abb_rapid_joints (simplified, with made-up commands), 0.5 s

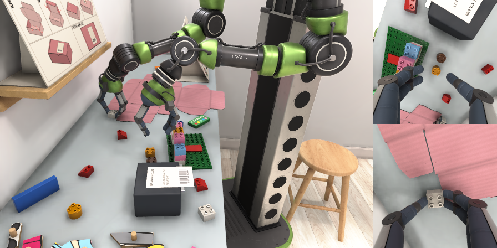R joints -10 -3 83 -35 -53 -121, 484 -201 775, 2 -1 -100, -83 56 -2, 27, tips 0 -21 145, 12 23 146, -12 23 146. L joints -22 -21 114 -19 -56 -147, 385 129 868, 3 -3 -100, 100 9 3, 44, tips 0 31 145, 12 -30 146, -12 -30 146. Torso joints 729. Base. Camera 534 789 1281, -29 -81 -50, -95 32 3
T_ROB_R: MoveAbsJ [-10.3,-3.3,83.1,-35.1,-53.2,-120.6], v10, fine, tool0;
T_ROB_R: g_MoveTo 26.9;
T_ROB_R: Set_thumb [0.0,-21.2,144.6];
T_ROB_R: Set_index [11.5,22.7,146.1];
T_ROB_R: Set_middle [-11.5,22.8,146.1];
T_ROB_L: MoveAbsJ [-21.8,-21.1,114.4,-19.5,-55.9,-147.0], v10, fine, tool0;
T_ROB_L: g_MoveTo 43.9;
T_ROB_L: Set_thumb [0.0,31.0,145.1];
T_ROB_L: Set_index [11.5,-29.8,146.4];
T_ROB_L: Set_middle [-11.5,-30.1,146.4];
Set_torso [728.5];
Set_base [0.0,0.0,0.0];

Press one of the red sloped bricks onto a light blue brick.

T_ROB_R: MoveAbsJ [-10.3,-3.4,83.2,-35.1,-53.2,-120.6], v10, fine, tool0;
T_ROB_R: g_MoveTo 12.2;
T_ROB_R: Set_thumb [0.0,-14.9,142.8];
T_ROB_R: Set_index [11.5,17.2,144.6];
T_ROB_R: Set_middle [-11.5,17.3,145.1];
T_ROB_L: MoveAbsJ [-17.2,3.5,84.4,-36.8,-65.0,-104.2], v300, fine, tool0;
T_ROB_L: g_MoveTo 43.8;
T_ROB_L: Set_thumb [0.0,30.4,145.3];
T_ROB_L: Set_index [11.5,-29.5,146.4];
T_ROB_L: Set_middle [-11.5,-29.5,146.3];
